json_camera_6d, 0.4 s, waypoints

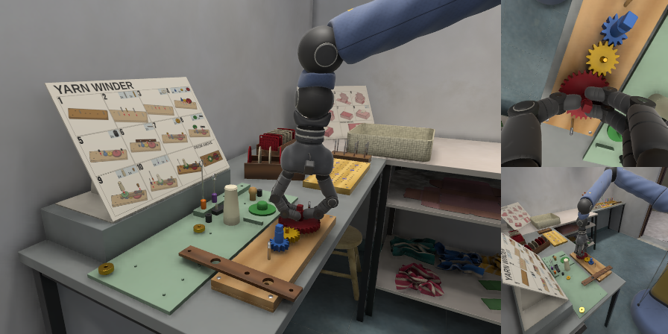R 113 114 755, -6 95 30, -98 -11 14, 2, tips 0 -15 158, 15 9 159, -15 10 159. Base. Camera 373, 0 -96 -29
{"arm": {"position": [0.113, 0.114, 0.755], "rotation": [-0.169, 0.288, -0.943, -0.984, -0.107, 0.143], "gripper": 0.002, "thumb": [0.000, -0.015, 0.158], "index": [0.015, 0.009, 0.159], "middle": [-0.015, 0.010, 0.159]}, "base": [0.000, 0.000, 0.000]}

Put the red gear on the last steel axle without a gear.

{"arm": {"position": [0.113, 0.114, 0.755], "rotation": [-0.169, 0.287, -0.943, -0.984, -0.108, 0.143], "gripper": 0.006, "thumb": [0.000, -0.017, 0.158], "index": [0.015, 0.012, 0.160], "middle": [-0.015, 0.013, 0.160]}, "base": [0.000, 0.000, 0.000]}
